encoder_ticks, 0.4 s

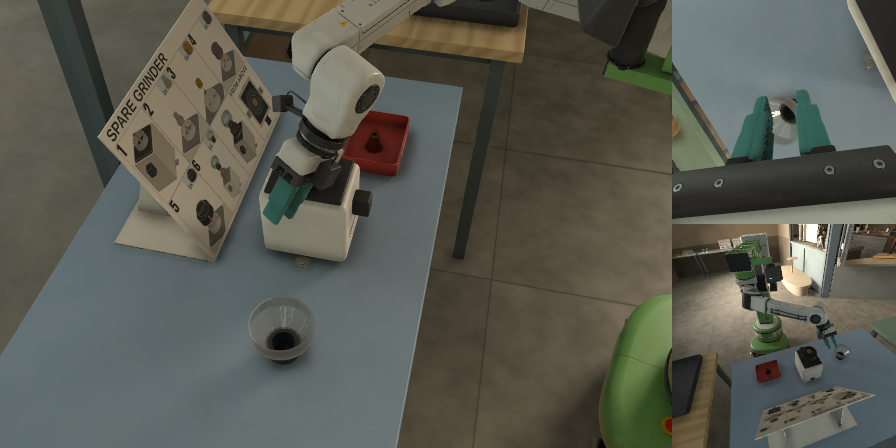R joints -10 105 -106 65 -80 54 87, 823 506 203, 29 41 -86, -14 -88 -46, 26. Torso joints 311. Camera 424 1096 981, 30 -58 -75, -89 -46 0
1938,3244,842,2789,1139,2660,3042,26,311

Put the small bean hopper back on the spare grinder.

1898,3214,799,2823,973,2499,2830,26,311
